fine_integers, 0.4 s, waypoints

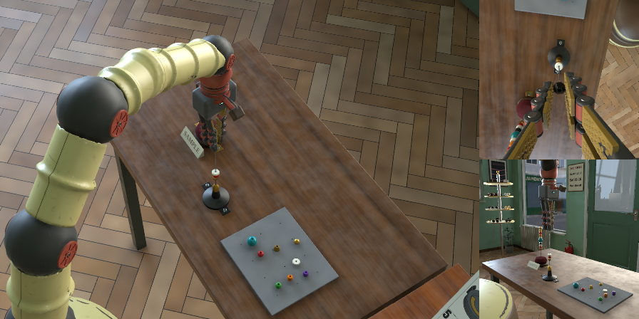R 642 59 262, 0 0 -100, -97 24 0, 16. Camera -192 -575 1602, 49 33 -81, 58 -82 2
64208,5934,26219,19412,-24677,-74,1561

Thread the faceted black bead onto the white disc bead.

64211,5910,20386,19514,-24580,-71,27
